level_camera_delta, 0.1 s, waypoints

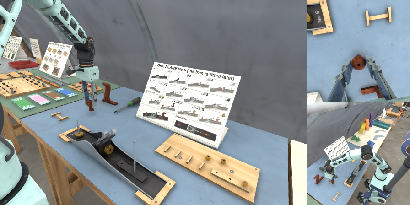R -309 353 776, -1 100 0, -86 -1 51, 41. Base. Camera 423, 2 41 91, 100 -4 0

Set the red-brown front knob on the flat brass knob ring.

R502457482499500499491 B500500500
